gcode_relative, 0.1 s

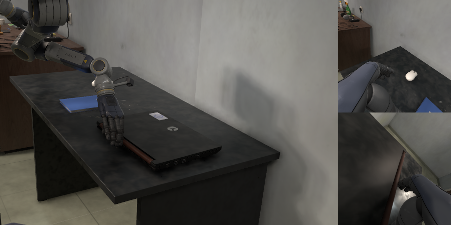R 133 -395 22, -9 6 -99, -72 -70 2, 96, tips 5 -8 123, 16 107 123, 3 106 125, -13 107 122, -28 105 102. L 477 54 287, 17 -69 -71, -95 -30 6, 96, tips 15 12 123, 21 -106 124, 4 -106 125, -13 -107 122, -28 -104 102. Camera -1058 -836 582, 92 19 -34, 23 -97 5

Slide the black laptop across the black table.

T1 G91 G1 X12.3 Y-3.6 Z-0.1 A-1.2 B-1.4 C-1.8 S96.0
T1 M100 (thumb) 2.2 -0.4 -0.6
T1 M100 (index) 1.5 -0.3 0.1
T2 G91 G1 X-0.6 Y-0.1 Z0.1
